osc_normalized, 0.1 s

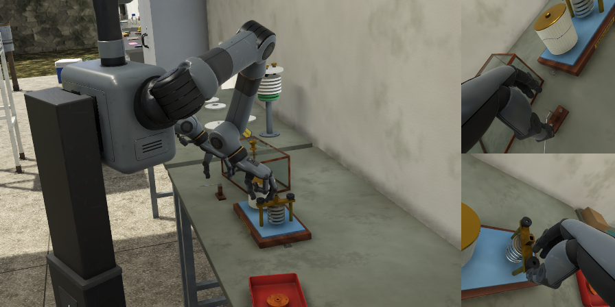R 448 -96 137, 0 -1 -100, 51 -86 1, 30, tips 17 24 124, 26 71 125, 6 70 124, -13 40 67. L 548 225 92, 0 0 -100, -62 78 0, 64, tips 17 -6 124, 27 -87 125, 6 -87 124, -16 -87 121. Base. Camera -629 -1216 837, 61 71 -34, 74 -67 -6

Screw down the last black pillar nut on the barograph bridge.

[-0.001, 0.005, -0.014, -0.004, 0.002, 0.277, 0.36, 0.000, 0.000, 0.000, 0.000, 0.000, 0.000, 0.000, 0.000, 0.000, 0.000, 0.000, 0.000, 0.000, 0.000, 0.000, 0.000, 0.000, 0.000, -0.34, 0.000, 0.000, 0.000, 0.000, 0.000, 0.000, 0.000, 0.000, 0.000, 0.000, 0.000, 0.000, 0.000, 0.000, 0.000]
